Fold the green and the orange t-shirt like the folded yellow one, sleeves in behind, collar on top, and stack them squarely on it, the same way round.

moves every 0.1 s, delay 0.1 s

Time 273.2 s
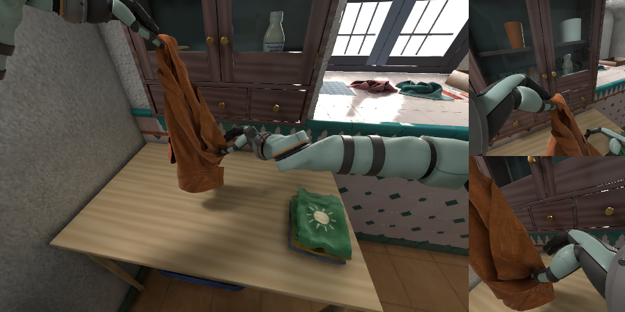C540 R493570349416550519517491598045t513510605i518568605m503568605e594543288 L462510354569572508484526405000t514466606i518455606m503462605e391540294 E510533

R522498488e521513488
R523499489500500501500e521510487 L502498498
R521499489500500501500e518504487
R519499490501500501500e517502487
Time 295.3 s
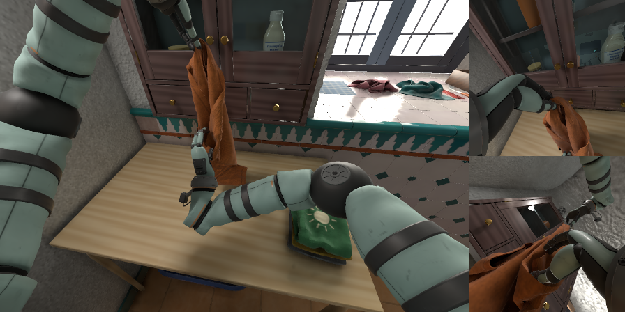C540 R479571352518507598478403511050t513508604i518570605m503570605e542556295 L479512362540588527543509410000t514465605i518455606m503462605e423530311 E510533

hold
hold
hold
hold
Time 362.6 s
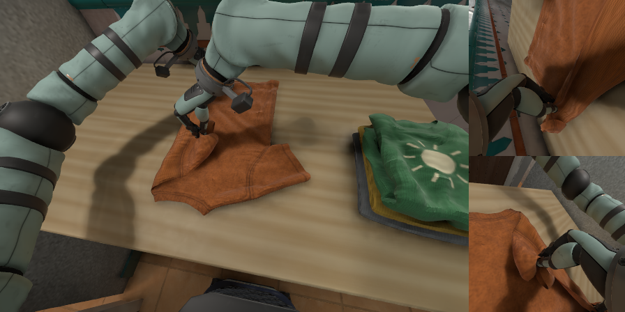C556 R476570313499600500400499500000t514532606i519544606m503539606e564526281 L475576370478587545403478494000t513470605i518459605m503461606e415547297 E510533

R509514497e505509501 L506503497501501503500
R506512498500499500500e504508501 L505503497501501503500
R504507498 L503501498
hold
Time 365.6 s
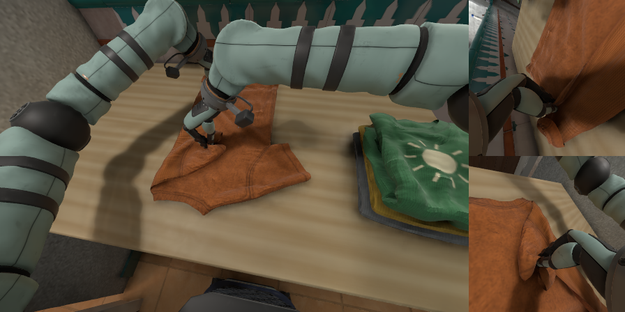C556 R478578312507600500400507498000t514532606i519544606m503539606e564528282 L482578368486592538401486499000t513470605i518459605m503461606e420548298 E510533

R501498497500500504500t500506496i499501498m500509499 L500497500497500494500t501493496i499497499m500489501
R502498497500500505500t499488498i500514500m500517499 L501496500496501492500t500510499i500483500m500480500
R502497497500500505500t498483499i501516499m499518499 L501496499496501492500t500514500i500481500m502480500
R502497497500500505500t499481499i501516499m499517499 L502497499496501493500t500516501i499481500m502485499
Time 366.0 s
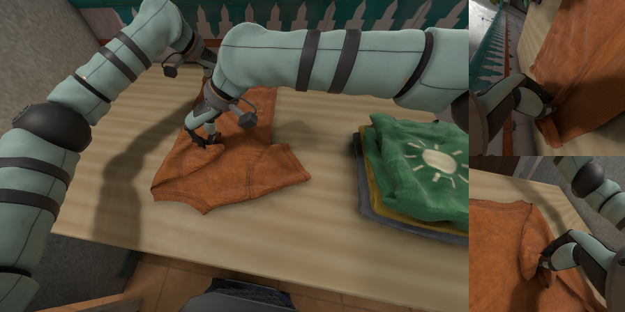C556 R478578312502600500400502498002t514533604i517548605m504547605e566530282 L482577368494594534400494500002t513469604i518455605m502453606e420549298 E510533

R502497498500500505500t499491500i500507499m499508500 L502497499496501493500t500508500i499491500m501494499
R503498498500500505500 L503497499496501492500t500502500i499498500m500498500
R503498497500500505500i500499501m500499501 L503497499496501492500i500501500
R502498497500500505500t500501500 L503498499496501493500
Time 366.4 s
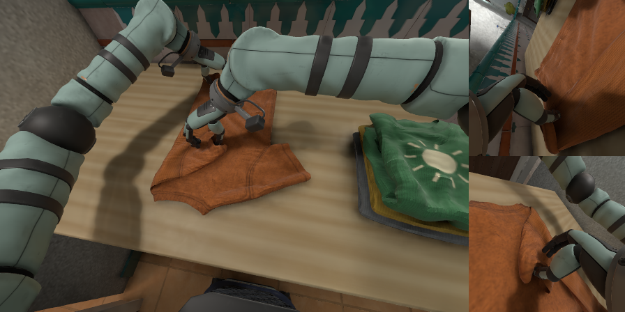C556 R479578311495600500400495498032t512517604i518562605m503562605e570532281 L483577368504596528400504501031t513483604i517438605m504439605e421551298 E510533

R502498498500500505500 L503498499496501493500
R503499498500500504500 L504498498497501494500
R504498497500500503500 L506498497498500496500
R505498497 L508499497e508498502
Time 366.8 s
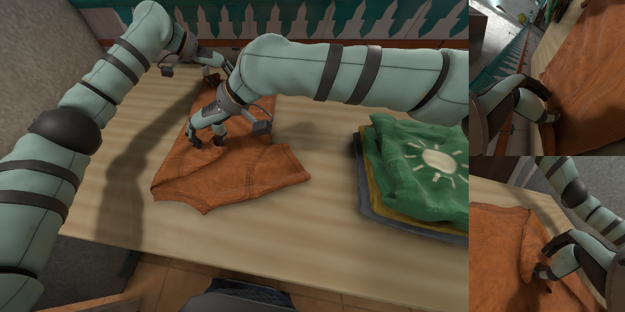C556 R479578310488599500401488498030t512518604i518561606m503561606e573535281 L485577368516596522401516502031t513482605i518439605m503439605e422553298 E510533

R506499497 L510499497e509497502
R508499497 L511498496500500500500e510499503
R509499497 L512499496
R509498497 L511498497
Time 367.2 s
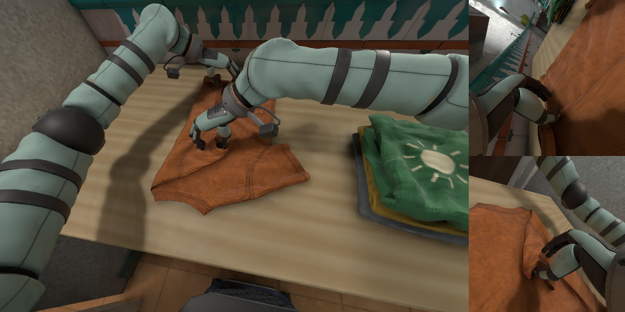C556 R482578310486599500401486499030t512518604i518561606m503560606e576536280 L489577368517596521402517502031t513482605i518439605m503439605e424553299 E510533

R508498497 L508497497
R507496497 L506496497
R507492497 L505494497
R507488497 L504491497
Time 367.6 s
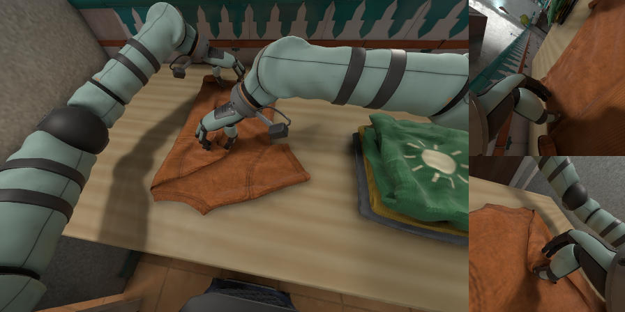C556 R485577309486599500401486499030t512518604i518561606m503560606e580535279 L493577367517596521401517502031t513482605i518439605m503439605e426552299 E510533

R506484497 L503488497
R506480497 L502485497
R506479497e503490498 L501484496
R504486498e501493499 L501489497
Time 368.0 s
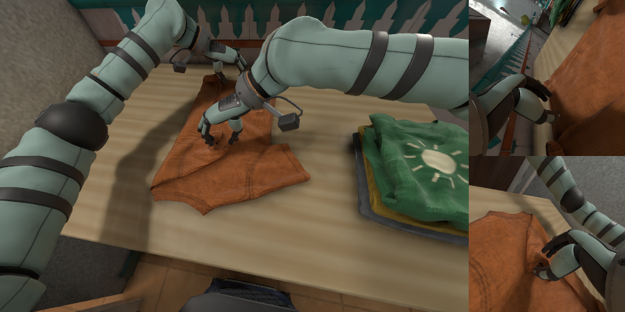C556 R488571308486599500401486498030t512518604i518561606m503560606e582532278 L494573367517596521402517502031t513482605i518439605m503439605e427550300 E510533

R502494499
L500498499
hold
hold
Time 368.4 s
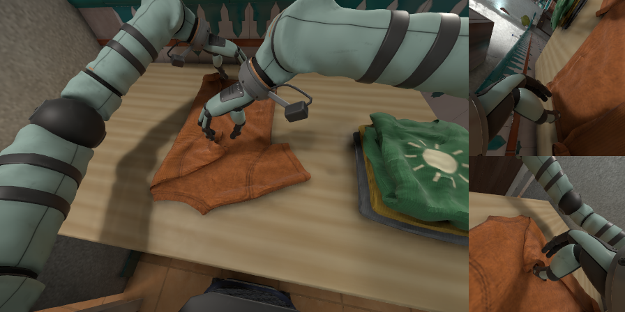C557 R489567308486599500401486499030t512518604i518561606m503560606e583529277 L494570366517596521402517502031t513482605i518439605m503439605e427549300 E510533

hold
R495498501500500498500 L500498498
R490498504500501496500
R487498506500502494500
R487499506500502493500
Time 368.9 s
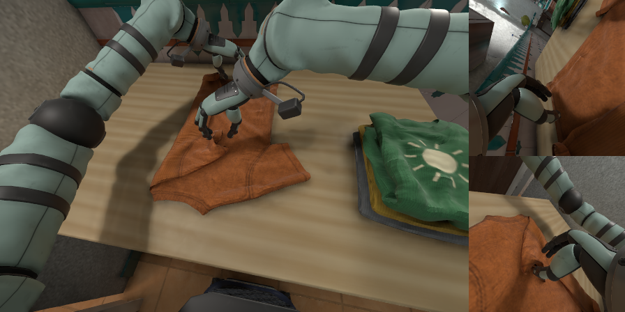C557 R487567309489599500401489499030t512518604i518561606m503560606e579528278 L494570366517596521401517502031t513482605i518439605m503439605e426549300 E510533

R488498506500502493500
R488498506501502493500
R489499505501503493500
R490498504500503492500
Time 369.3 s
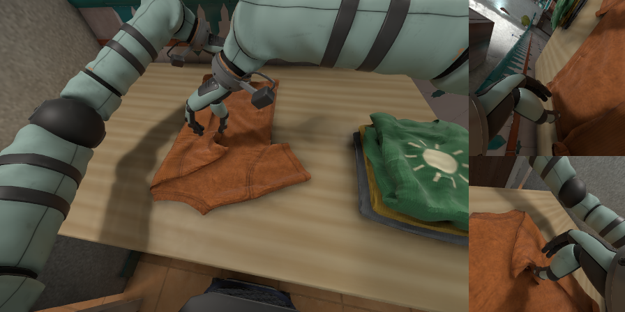C557 R482568312500600499400500502030t512518604i518561606m503560606e569524280 L494570366517596521402517502031t513482605i518439605m503439605e426549300 E510533

R492498503500503492500
R494499502500503492500
R497502501500503491500
R498505499500502491500
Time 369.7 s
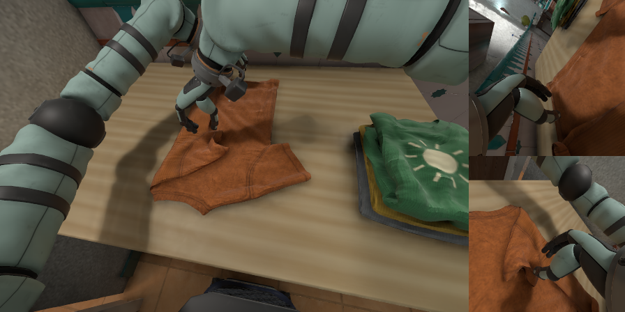C557 R478568314512599499401512506030t512518604i518561606m503560606e560520280 L494570366517596521402517502031t513482605i518439605m503439605e427549300 E510533

R499510498500502491500
R499513499500503492500e483501500
R501512499500502493500e487500499
R505509497500502494500e494502500
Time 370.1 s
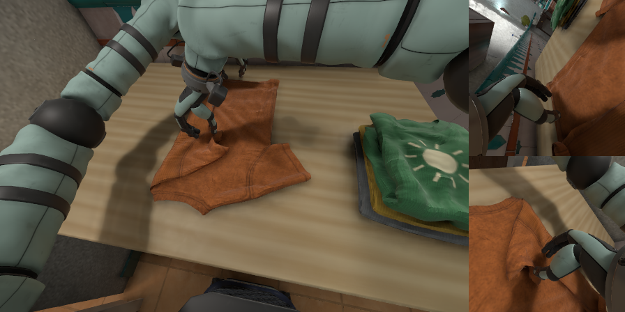C556 R478573315525597497404526510030t512518604i518561606m503560606e553519280 L494570366517596521402517502031t513482605i518439605m503439605e427549300 E510533

R515506496e510503501
R524502496e521501501
R526500495e523500500
R524499495
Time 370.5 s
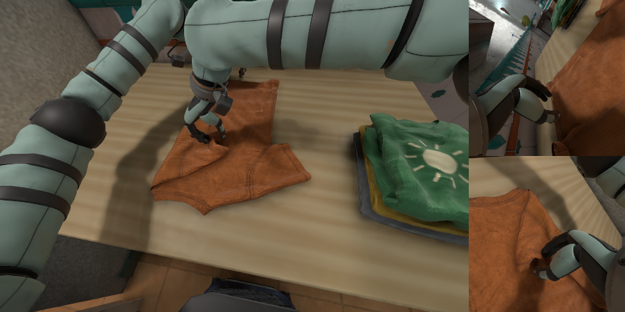C556 R484576314530595497406531512030t512518604i518561606m503560606e557518280 L494570366517596521402517502031t513482605i518439605m503439605e427549300 E510533

R521499495
R519499496
R518499497
R515499497
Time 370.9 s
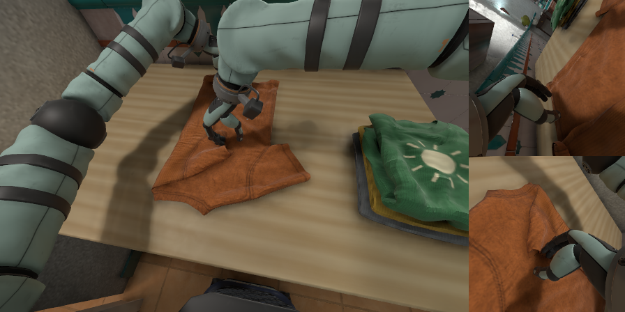C556 R493577312530595497405530512030t512518604i518561606m503560606e566518279 L494570366517596521402517502031t513482605i518439605m503439605e427549300 E510533

R509498498
hold
hold
hold
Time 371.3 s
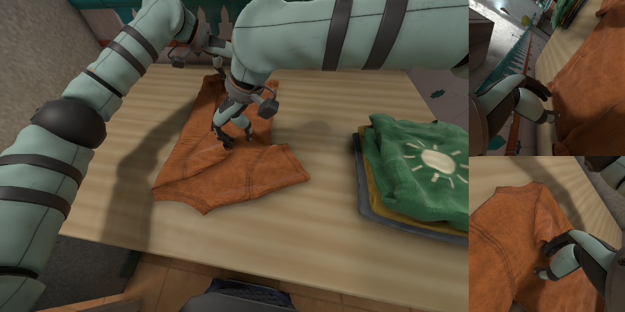C556 R497576312530595497405531512030t512518604i518561606m503560606e570518278 L494570366517596521402517502031t513482605i518439605m503439605e427549300 E510533

R504494498500498502500t500495501i500505500m500505500 L506497497500500502500t500505500i500496500m500495500
R508490497500496504500 L512497496500500503500
R511488496500496505500t500496500 L517497495501500504500i500496500m500496500
R512487495500496506500 L518497494501499505500
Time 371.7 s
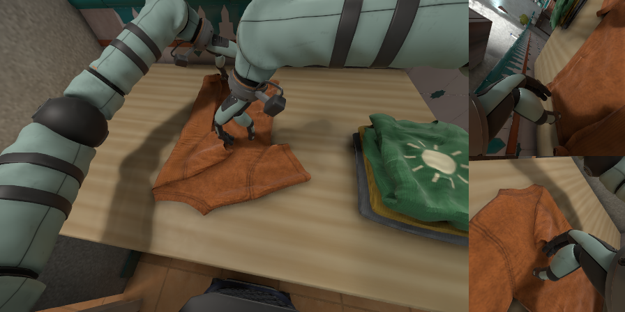C556 R498575312528596497404528509037t512515605i518564606m503564606e572518278 L496570366515597521401515502037t513485605i518436605m503436605e429548300 E510533

R513488495500495507500 L518496494501499505500
R515490495500494507500 L518497494501499505500
R516493494500494507500 L518498494501499506500
R517496493500495508500 L518498494501500506500
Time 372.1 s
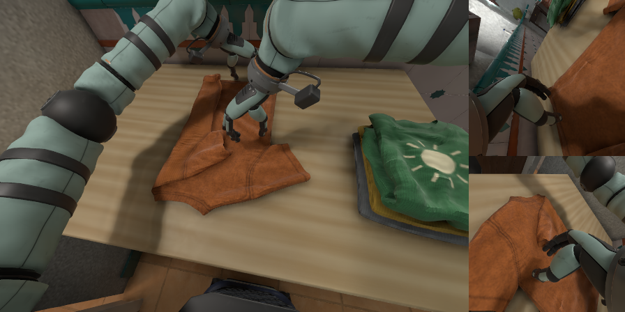C556 R503571310520598499402520503040t512513604i518566606m503565606e581520275 L503570364508597522400509501040t513487605i518434605m503434605e434546301 E510533

R519497493500495508500 L518498494501500506500
R519498492499495509500e524512491 L517499494501499507500
R519500491499495509500 L516500494501499507500
R520501490499495508500 L515501494500500507500
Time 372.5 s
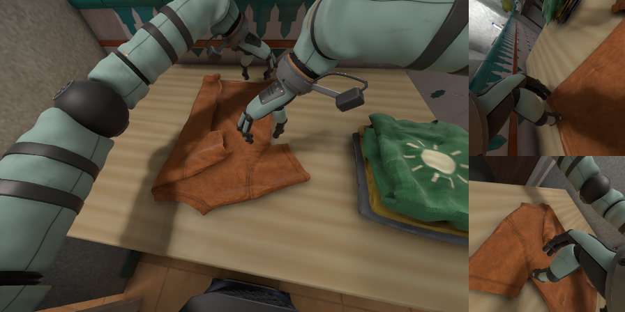C556 R511569307505600500400505494040t512513604i518566606m503565606e593524271 L511569362498597523400498500040t513487605i518434605m503434605e442542302 E510533

R519502490499495508500 L514502494500500507500
R519503489498495508500 L512504493501499506500
R518504489498496507500 L510505494501499506500
R517505490499496506500 L509504495501500505500
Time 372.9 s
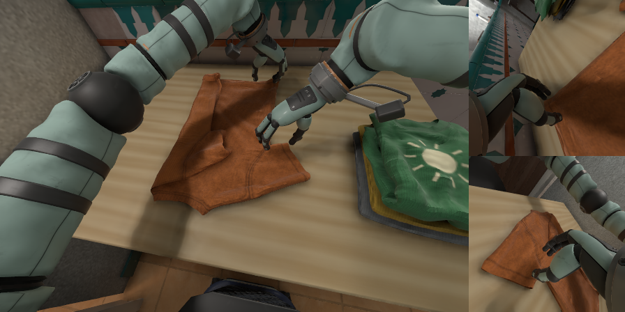C556 R518570304494600499401494487040t512513604i518566606m503565606e603530265 L517571360488597523401488499040t513487605i518434605m503434605e450540301 E510533

R516506491499497506500 L508504495501500505500
R513505491499497505500 L506504495500499504500
R507503494500498503500 L503501496500500502500
hold
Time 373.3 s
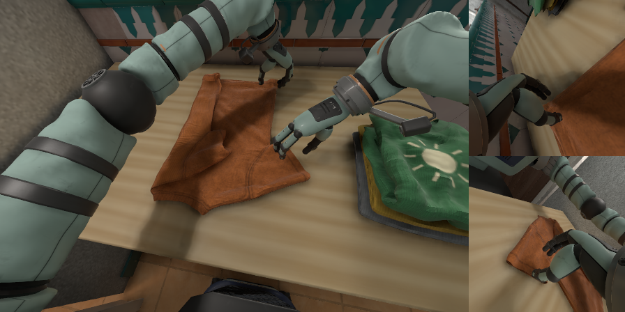C556 R526573299484599497403483482040t512513604i518566606m503565606e610535260 L521574359480595524402480498040t513487605i518434605m503434605e455539300 E510533

hold
hold
L499499498
hold
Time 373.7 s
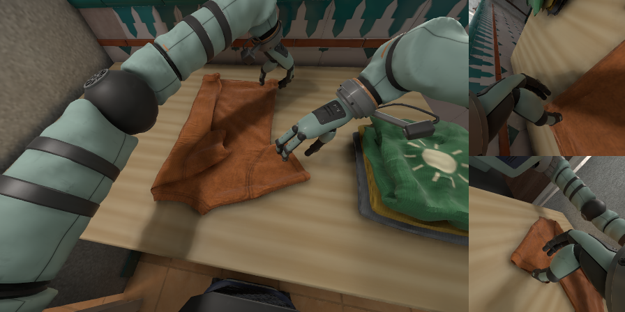C556 R526574299483598497403483481040t512513604i518566606m503565606e611536259 L521574359480595524402479499040t513487605i518434605m503434605e456539300 E510533

hold
R498498499
hold
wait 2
R499502499500500498500 L499501499499500500500
